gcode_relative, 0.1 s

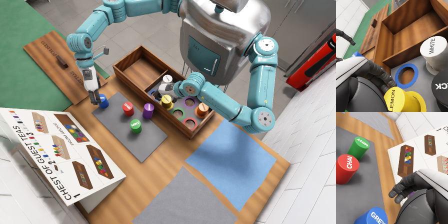R 686 -184 112, 0 0 -100, 64 77 0, 65, tips 15 7 124, 21 87 125, 4 87 126. L 478 36 69, 0 0 -100, -42 91 0, 51, tips 15 -13 124, 21 -80 125, 4 -80 125. Base. Camera 818 319 844, -34 -27 -90, -67 74 3

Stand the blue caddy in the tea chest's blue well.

T1 G91 G1 X0.1 Y0.0 Z-1.7 A0.0 B0.0 C0.0 S65.8
T2 G91 G1 X0.0 Y0.0 Z2.5 A0.0 B0.0 C0.0 S51.9
